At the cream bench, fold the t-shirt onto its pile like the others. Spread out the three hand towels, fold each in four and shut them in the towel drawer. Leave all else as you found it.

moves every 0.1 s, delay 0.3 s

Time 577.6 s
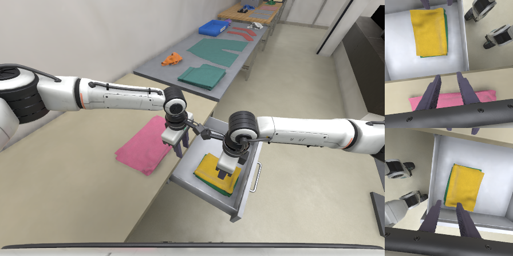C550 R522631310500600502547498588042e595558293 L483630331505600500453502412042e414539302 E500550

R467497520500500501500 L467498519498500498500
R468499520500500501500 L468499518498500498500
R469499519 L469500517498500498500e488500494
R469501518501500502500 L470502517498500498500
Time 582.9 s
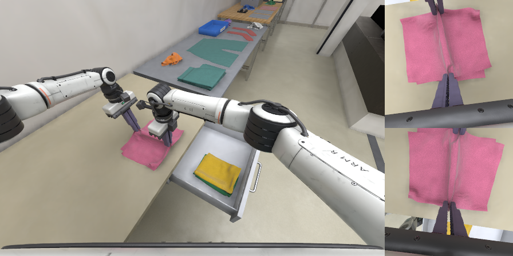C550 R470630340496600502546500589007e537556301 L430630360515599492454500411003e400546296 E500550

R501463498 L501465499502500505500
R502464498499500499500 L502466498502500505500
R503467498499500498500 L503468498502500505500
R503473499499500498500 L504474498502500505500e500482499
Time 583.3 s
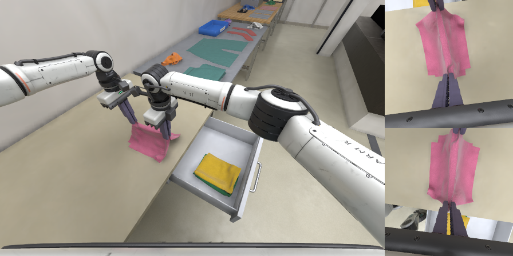C550 R470616340497600502546500589007e538548303 L431616360508600496455500411003e396536294 E500550

R504480498 L505480497502500505500e501484499
R509486496499500499500 L509486496e501490499
R514490493500500499500 L514490494501501500500e500494499
R521492490501500499500 L522492490e501494500
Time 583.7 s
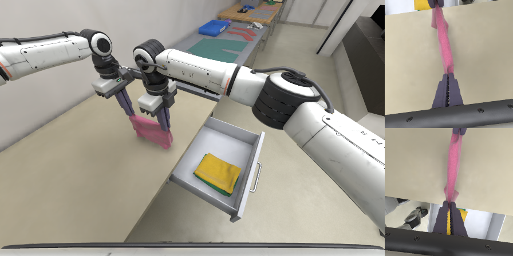C550 R472604339500600501546500589007e538542304 L432604359501600500455500411003e396529294 E500550

R528493487 L528493487
R534495485 L534494485501500499500
R536496484500500499500 L537495484
R536497484501500499500 L537497485
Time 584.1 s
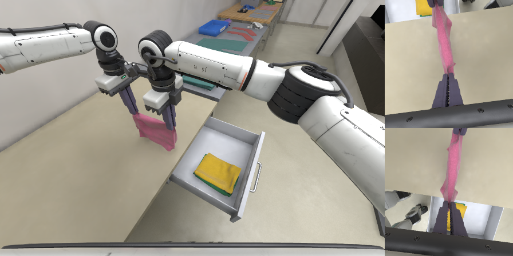C550 R481600335500600502546498589007e550541306 L442600355500600501454501411003e397526294 E500550

R536498485 L536498486501500499500e513494506
R536499487501500499500 L536499487
R536500488501500498500 L536500488502500499500
R538502489502500498500 L538502490503500498500
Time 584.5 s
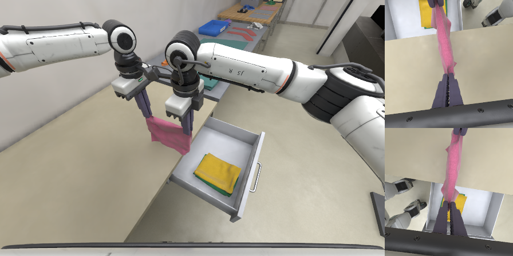C550 R499598327501600504546496589007e568542305 L460598348502600504454504411003e401524296 E500550

R540503491502500498500 L540503492503500498500
R541504493502500498500 L541504494503500498500e524499509
R541505496502500498500 L541505496503501498500e526499509
R539505498502501498500 L539505499503501498500e527501508
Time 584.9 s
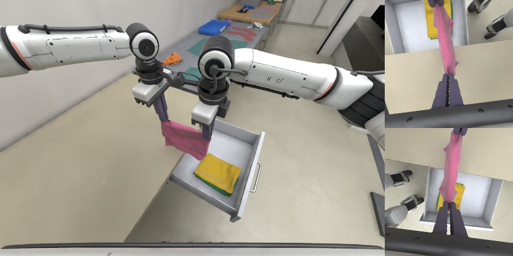C550 R516599323503600508546491589007e584543301 L477599343504600507455508411003e409524300 E500550

R536506501502501498500 L537506501503500498500
R533508505503500497500 L534508505504500498500
R531511508504500497500 L531510509505500497500
R531515512505500497500 L530515513505500497500
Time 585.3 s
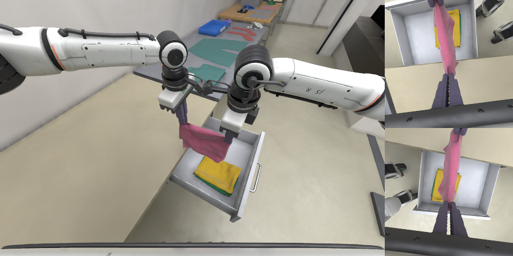C550 R533602323506599512546487588007e599544294 L494602343506599512454513412003e421524303 E500550

R531520516506500497500 L531519517506501497500
R529523519506501496500 L530523519506501497500
R526524520506501496500 L526525520506500496500e521514501
R520524519505500497500 L519525520506500496500
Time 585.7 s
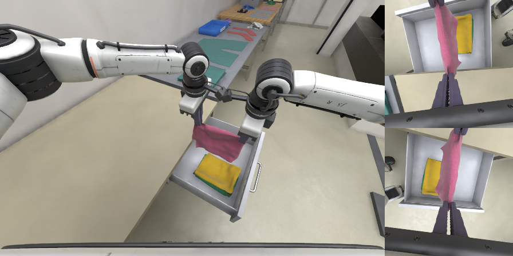C550 R545608328510598519545479587007e608546287 L506608348509598518454520413003e433530305 E500550

R515523518505500497500 L515523519506500497500
R512522517505500497500 L512522517506500497500
R510522516505500498500 L510521517506500497500
R509522514505500498500 L508522515505500497500
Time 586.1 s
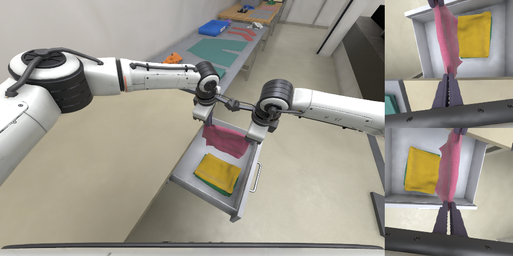C550 R555620337515595527545469584007e611550283 L517620358514595527456531416003e442537306 E500550

R508522513505500498500 L508523513505500498500
R507522512505500498500 L507522512505500498500
R506520510505499497500 L506520510505500497500
R503512506 L503512506
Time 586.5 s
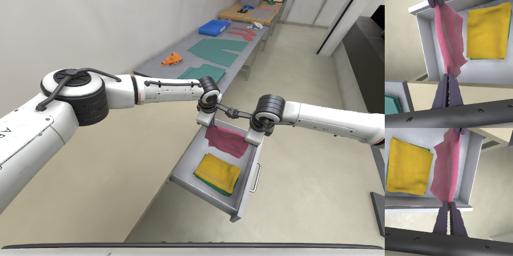C550 R559629343518593533544462582007e610554283 L520629363517593533457537418003e446545305 E500550

R501504501501500500500 L501504502
hold
hold
hold
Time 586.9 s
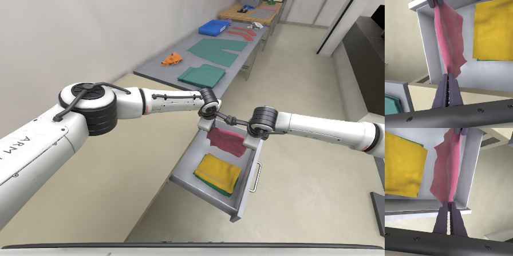C550 R560635346520591537542458580007e610556283 L522635366520591537458542420003e448549304 E500550

hold
R500499500
hold
hold
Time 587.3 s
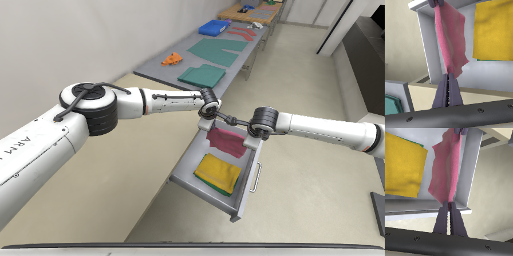C550 R561635346520591537542458580007e610556282 L522635366520591537458542420003e448549304 E500550

hold
L500500500501500500500
hold
hold
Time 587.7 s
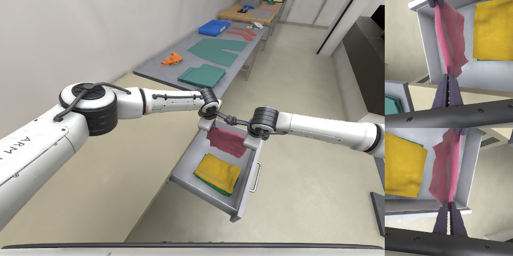C550 R561635346520591537542458580007e610556282 L522635366520591537458542420003e448549304 E500550

hold
hold
hold
hold
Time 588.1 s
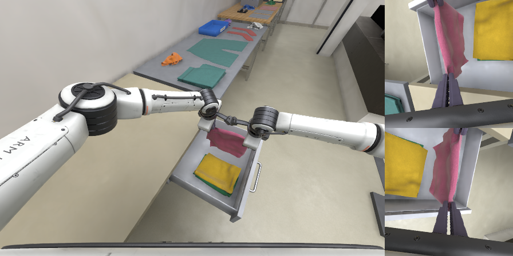C550 R561635346520591537542458580007e610556282 L522635366520591538458543420003e448549304 E500550

hold
hold
hold
hold
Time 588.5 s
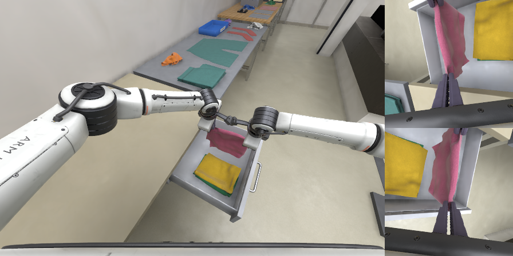C550 R561635346520591537542458580007e610556282 L522635366520590538458543420003e448549304 E500550

R495501500501500500500 L495509501
R490503499 L492518502
R490505497501500499500 L492521500501500499500e496508499
R492506495 L493518498
R493509492 L494515494
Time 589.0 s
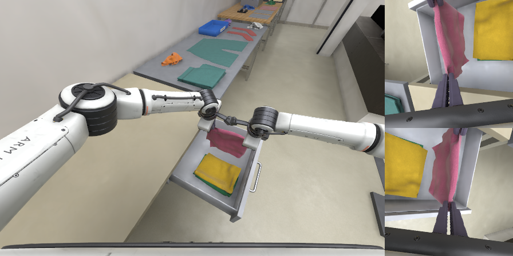C550 R559635346520590538542457580007e608557283 L520637367520591538458542420003e447551304 E500550

R494511491 L494514491
R494511489499500501500 L494512489499500501500
R494510487498500501500 L493509488
R493508485498500501500 L492507485498500501500
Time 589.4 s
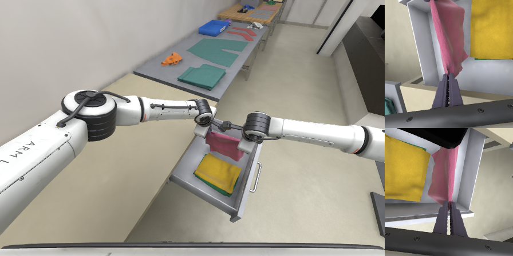C550 R555639343521590538542456580007e607560284 L518645365521590538458544420003e445554304 E500550

R491506484498500501500 L491506483497500502500
R491505483497500501500 L490504482497500502500
R491504481497500502500 L490503481497500502500
R490503480497500502500 L489502480497500502500e490493502
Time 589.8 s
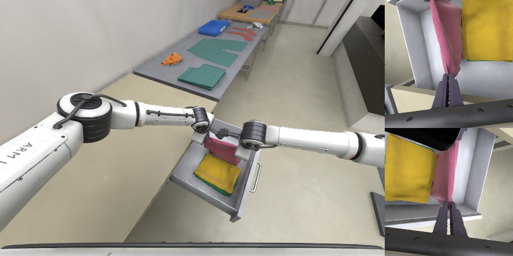C550 R552642337519591536543459580006e606562283 L514649359519591536457541419003e441554304 E500550

R490502480496500502500 L489501479496500502500
R489501480496500502500 L488501479496500502500
R489501480496500502500 L489500480496500502500
R490503481496500501500 L490502482496500502500
